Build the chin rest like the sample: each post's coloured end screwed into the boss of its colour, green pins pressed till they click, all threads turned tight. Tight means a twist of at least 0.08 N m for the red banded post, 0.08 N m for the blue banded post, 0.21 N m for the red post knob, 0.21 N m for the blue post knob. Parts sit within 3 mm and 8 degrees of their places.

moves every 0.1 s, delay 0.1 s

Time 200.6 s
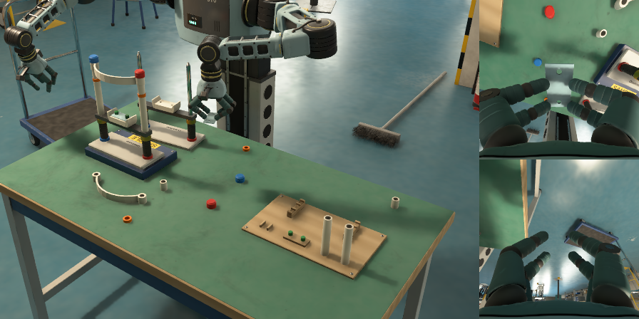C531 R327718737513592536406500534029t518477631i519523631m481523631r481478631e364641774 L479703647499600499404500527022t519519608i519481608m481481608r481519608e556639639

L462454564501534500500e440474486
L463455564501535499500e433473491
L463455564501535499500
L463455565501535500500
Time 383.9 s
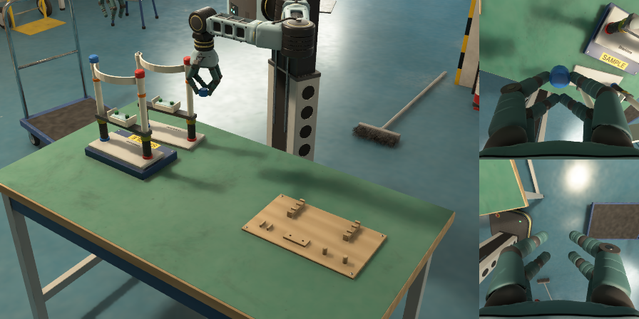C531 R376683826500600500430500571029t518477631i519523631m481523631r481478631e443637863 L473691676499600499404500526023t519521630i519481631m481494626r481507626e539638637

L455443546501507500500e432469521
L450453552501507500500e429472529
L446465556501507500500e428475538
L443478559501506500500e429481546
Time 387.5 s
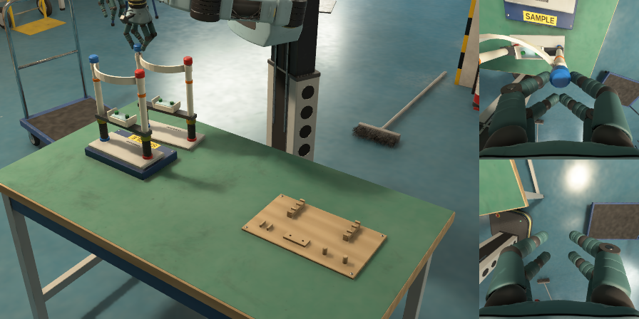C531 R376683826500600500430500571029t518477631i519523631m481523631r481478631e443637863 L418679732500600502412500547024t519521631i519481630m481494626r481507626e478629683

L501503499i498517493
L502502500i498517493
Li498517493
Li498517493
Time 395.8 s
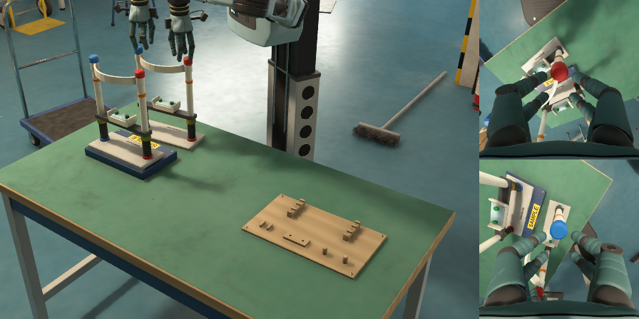C531 R420676727499600500519500598033t518475631i519524630m481525631r481475630e419627803 L455677702500600499540499408033t519525631i519476630m481477630r481524630e510616650

R501509501t500498501m500503501r500497501
Li500498500
L502500501m500499500
hold
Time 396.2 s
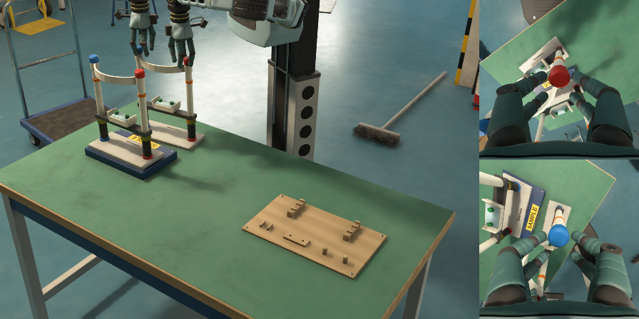C531 R420681727500600500519500598035t519474631i519526631m481526631r481474631e419628804 L455681702500600500541500409035t519526632i519474631m481474631r481525631e510618649

Rt500501500i500498500m500499500r500501500 Lt500498500i500501500m500502500r500498500
R501499500500502500500t500512500i500488500m500488500r500512500 L501499501500501500500t500488500i500512500m500512500r500489500
R501499500500503500500t500503500i500497500m500498500r500502500 L500499501500503500500t500495499i500506499m500506499r500494499
R501499500500504500500t500504498i500492498m500493498r500507498 L500499502500504500500t500495500i500504500m500505500r500495500
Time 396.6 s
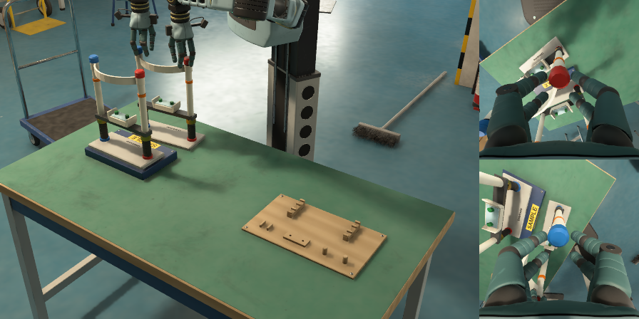C531 R420681727499600500520500598030t519477631i519523631m481524631r481477631e419628804 L455681702500600500541500409029t519522632i519477631m481477631r481523631e510618649

R500500500500505500500t500508497i500487495m500489496r500511496 L500500502500505500500t500497499m500503500r500497500
R499500499500516500500t500512495i500481492m500483493r500517493 L500499504500516500500t500492498i500510498m500508498r500492498
R498499496500532500500m500487495 L500500506500532500500t499487495i500517494m500515494r500485494
R496499494500549500500t500514496i500480493m500490496r500510496e501498493 L500500509500549500500t499484494i500521492m500518492r500482492
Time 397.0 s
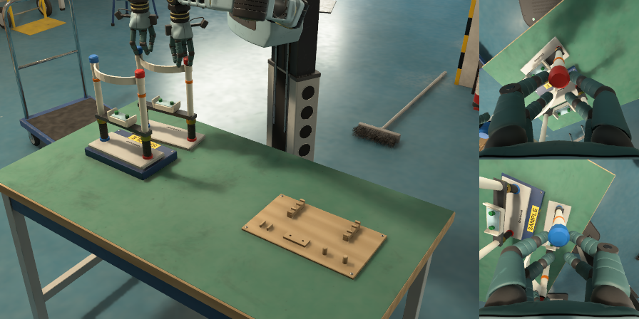C531 R420681726500600500527500596024t518479630i519520631m481512628r481489628e419628803 L455681702500600500534500406025t519520632i519479631m481484631r481516631e509618650

R495499493500561500500m500495499r500505499e502495492 L501500511500561500500m500513494r500487494
R493499494500568500500e502495492 L502499513500568500500m500507497r500493497
R491499496500571500500e502495493 L505500513500571500500
R490499498500572500500e502495495 L507499512500572500500
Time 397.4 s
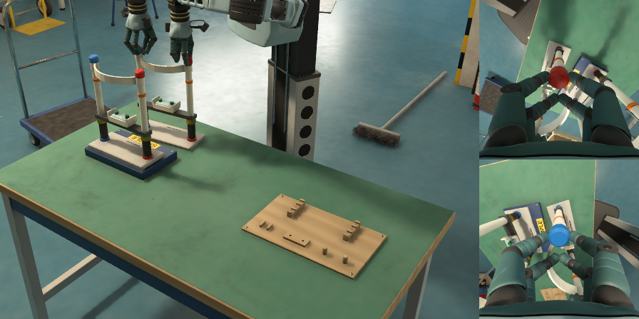C531 R418681724500600500577500563023t518480631i519520631m481507626r481494626e420627801 L455681705500600500473500404023t518519631i519480631m481494627r481506627e507620650

R489499500500572500500e502495497 L509500510500572500500
R490500502500572500500e502494499 L510499508500573500500
R490500504500572500500 L511500506500573500500
R491500506500573500500 L512500504500573500500e503507496
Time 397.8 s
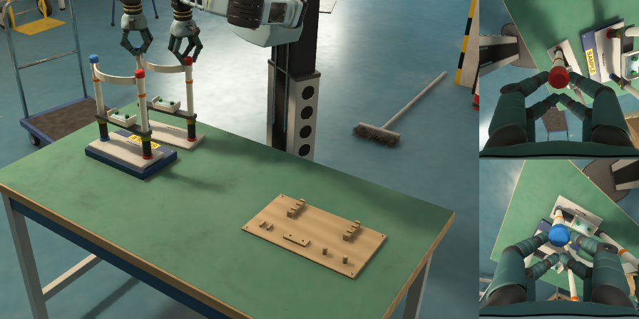C531 R414681723500600500599500487023t518480631i519520631m481507627r481494627e420626800 L457681708500600500411500454023t518519631i519480631m481494627r481506627e506623650

R492499508500573500500 L513500501500572500500e505507495
R494500510500572500500 L513500499500572500500e507506494
R496500512500572500500 L512500496500572499500
R499500512500572500500 L511500494500573499500
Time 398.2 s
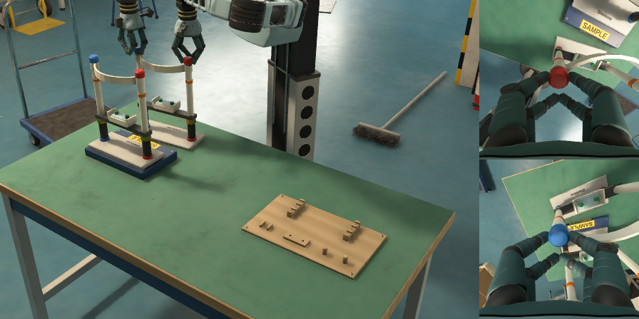C531 R411681725500600500558500418023t518480631i519520631m481507627r481494627e420624801 L461681708500600500406500534023t518519631i519480631m481494627r481506627e508625648

R501500513500572500500e501493509 L509500492500573500500
R504500512500572500500e502491509 L507500491500573500500
R506500512500572500500e502491509 L505500490500572500500
R508500511500572500500e502492508 L503500490500572500500t500486495i499521491
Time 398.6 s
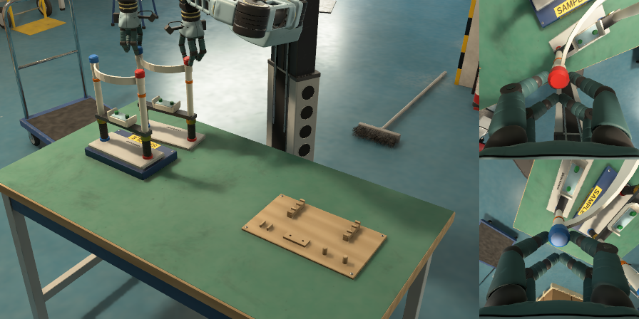C531 R410681729500600500480499402023t518480631i519520631m481506627r481494627e421621805 L463681706500600500461500592023t518519631i519480631m481494627r481506627e511628646

R510500509500572499500e502492506 L500500489500572500500
R511500507500572499500e503491505 L498500489500573500500
R512500505500572499500e503490503 L496500490500573499500i499521492
R513500503500572500500e504489500 L494500491500573499500i499521492
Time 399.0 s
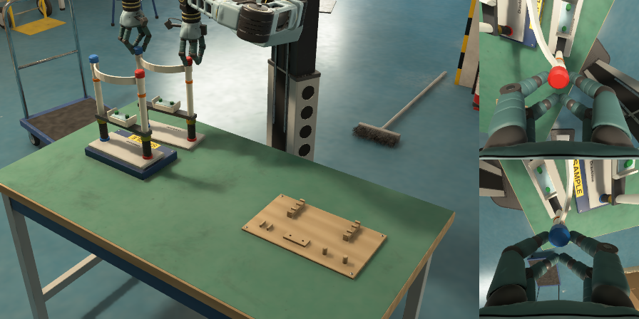C531 R412681732500600499415500448023t518481631i519520631m481506627r481494627e421618808 L463681702500600500541500591023t518519631i519479631m481494627r481506627e513631644

R513500500500572500500e504489498 L492500493500573499500i499521492
R513500498500572500500e505489495 L490500495500573500500i499521492
R512500496500572499500t501512496i499479492e506488493 L489500498501573500500i499521492
R510500494500570499500 L490500500501570500500i498521492
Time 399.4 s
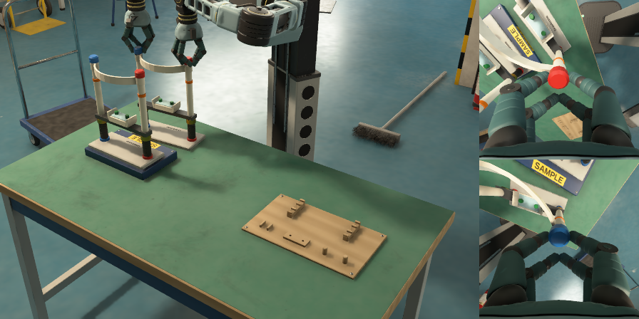C531 R416681732499600500403500526023t518481631i519520631m481506627r481494627e423615808 L461681700501600499595500532023t518519631i519479631m481494627r481506627e512633644

R508500493500567500500 L490500502500567500500i498521492
R506500494500552500500 L492500503500552500500i498521492
R503500496500532500500 L495500502500532500500t500487496i498521492
L498500502i498522492
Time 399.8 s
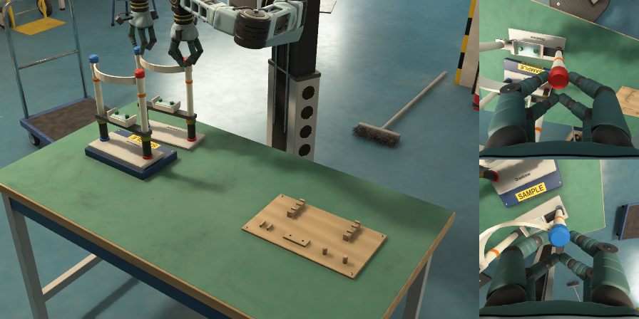C531 R419681730500600500447500585023t519480631i519520631m481506627r481494627e425611805 L458682700500600500591500459023t518519631i519479631m481494627r481506627e510635645

Li498522491
Li498521491
R500500501 Li498521491
Li498521492
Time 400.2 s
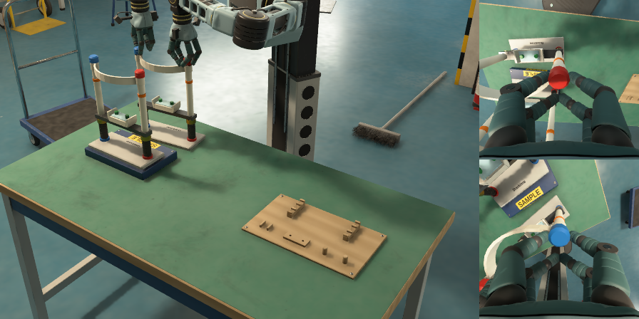C531 R420681730500600500458500591023t519480631i519520631m481506627r481494627e425611805 L457682700501600500585500448023t518519631i519480631m481494627r481506627e509635645

Li498521492
L500500501i498521492
Li498521492
Li498521492
Li498521492
Li498521492
Li497521492
Li497521492
Rt500509498i499485495m500497499r500503499 Lt500490497i498515495m500504498r500496498
R500500501500498500500t500503500i500496499m500499500r500501500 L500500501500498500500t500497499i499504499m500501499r500499499
R500500501500496500500t500499500i500501500m500501500r500499500 L500500501500496500500t500501500i500499500m500499500r500501500
R500500501500495500500t500497500i500503500m500503500r500497500 L501500501500495500500t500503500i500497500m500497500r500503500
R499500502500491500500t500495500i500505500m500507501r500493501 L502500500499491500500t500505500i500495500m500493501r500507501
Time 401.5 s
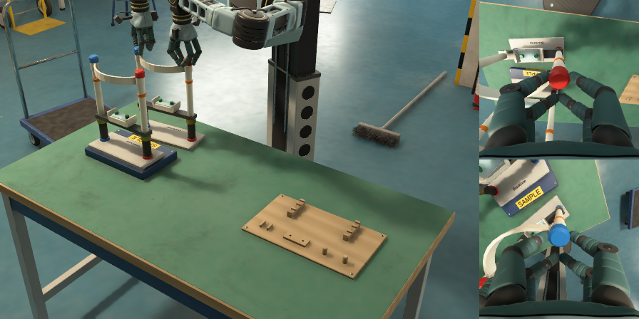C531 R420681730500600500456500590026t519479631i519521631m481507627r481493627e425611805 L457682700501600500586500449025t518521631i519479631m481493627r481507627e509635645

R498500504500477500500t500494500i500505500m500512503r500488503e498503503 L504500499499477501500t500506500i500493500m500488503r500513503e504496498
R497500506500461500500t500498500i500502500m500513503r500487503e497505505 L507499499499460501500t500504500i500497500m500487503r500513503e506495497
R495499507500445500500m500510503r500489503e495508507 L510499500500445500500t500500499i500500499m500489503r500511503e508494497
R493499507500436500500m500507502e494512507 L512499501500435500500i500502500
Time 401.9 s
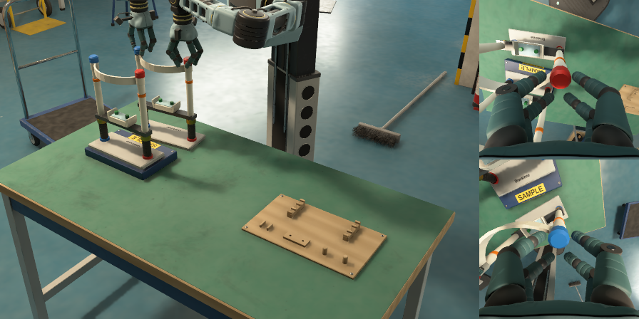C531 R419682731500600500438500578036t519474631i519526631m481517629r481483629e424612806 L457682699500600499595500470037t518527632i519473631m481483629r481517629e510634645

R491499505500431500500i500499500m500504501r500496501e494513506 L512499502500431500500t500498500i500501500m500496501r500504501
R490500504500430500500e495512504 L511500505500429500500
R490499501500429500500r500498500 L510500507500428500500r500502500
R490499499500429500500m500501500 L509499508500428500500m500499500
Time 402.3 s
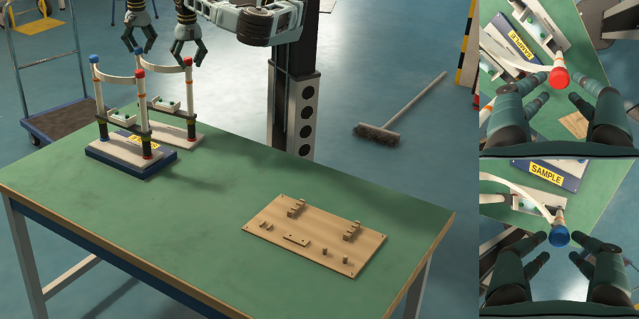C531 R416681732500600500401500515035t519475631i519525631m481524631r481476631e423615808 L461682700500600500590500543034t518525631i519475631m481476631r481524631e512633644

R491499497500429500500e496512496 L508499509500428500500
R491499495499429500500e497510494 L506499511500428500500
R493500493499429500500e497510492 L504499512500428500500
R494499491499429501500e498508490 L501499512500428500500
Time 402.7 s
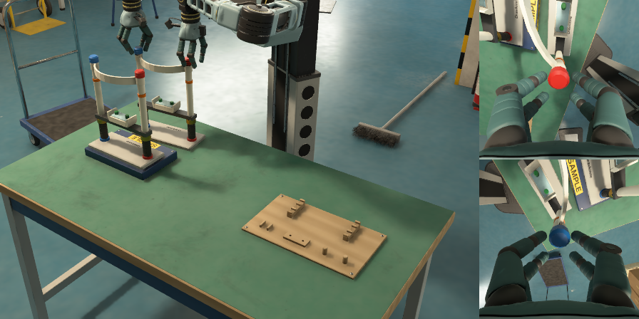C531 R412681731500600500421500439034t519475631i519525631m481525631r481475631e421619807 L463681703500600500531500595034t518525631i519475631m481475631r481525631e512631644

R497500490500429501500 L498499512499429500500
R499499490500429501500 L496499511499429500500e490490507
R501499490500429500500 L494499510499428500500e491490506
R503499490500429500500 L493499508500428501500e492490507
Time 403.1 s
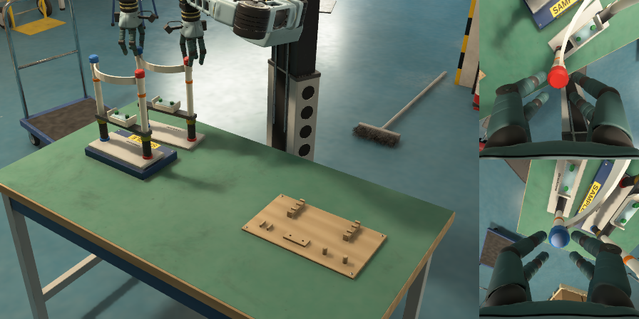C531 R411681728500600500489500401034t519475631i519525631m481525631r481475631e421622804 L463681706501600500452501588034t518525631i519475631m481475631r481525631e510628646

R506499490500429500500 L492499507500428501500e492491507
R508499491499429501500 L491499504500428501500e494491506
R509499493499429501500 L490499502500428500500e494492506
R511499495500429500500 L490500500500428500500e496491505
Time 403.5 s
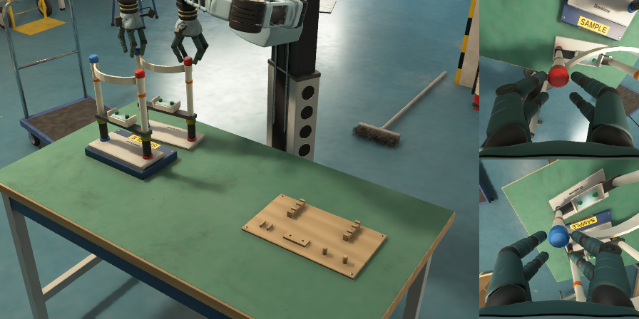C531 R412681725500600500564500423034t519475631i519525631m481525631r481475631e420624801 L460681709500600500403500525034t518525631i519475631m481475631r481525631e507625649

R511499497500429500500 L490500498500428500500e496493505
R512499499500429500500 L491499496500429500500e499492503
R512500501500429501500 L492499493499429500500
R512499503500429501500 L493499492499429500500
